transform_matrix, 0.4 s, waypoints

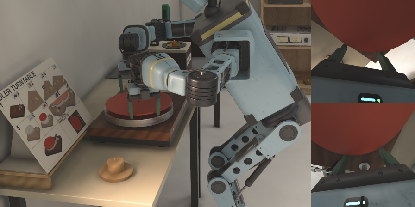R 474 88 131, -3 7 -100, 95 31 -1, 90. L 386 347 135, 2 -8 -100, -94 -33 1, 91. Base. Camera 101 1946 856, 14 -91 -39, -99 -13 -5
right matrix: -0.310 0.950 -0.032 0.474 0.948 0.311 0.067 0.088 0.073 -0.009 -0.997 0.131; gripper: 0.090
left matrix: 0.330 -0.944 0.020 0.386 -0.941 -0.331 -0.077 0.347 0.080 0.007 -0.997 0.135; gripper: 0.091
base: 0.000 0.000 0.000

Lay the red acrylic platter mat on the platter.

right matrix: -0.292 0.956 -0.028 0.472 0.952 0.294 0.085 0.092 0.090 -0.002 -0.996 0.129
left matrix: 0.311 -0.950 0.020 0.385 -0.946 -0.312 -0.094 0.341 0.095 0.011 -0.995 0.132; gripper: 0.090
